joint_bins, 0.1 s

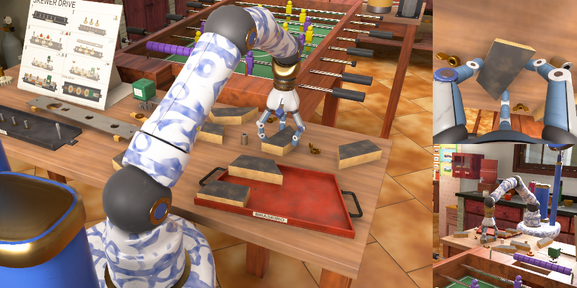R joints 17 46 7 73 -6 62 -75, 607 -131 31, -2 0 -100, 41 91 -1, 78, tips 0 -49 147, 39 23 146, -39 23 146. Torso joints 562. Base. Camera -375 -302 627, 79 29 -54, 34 -94 -1

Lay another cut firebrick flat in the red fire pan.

128 128 128 128 128 128 128 103 128 132 128 127 126 128 129 125 128 128 128 128 128
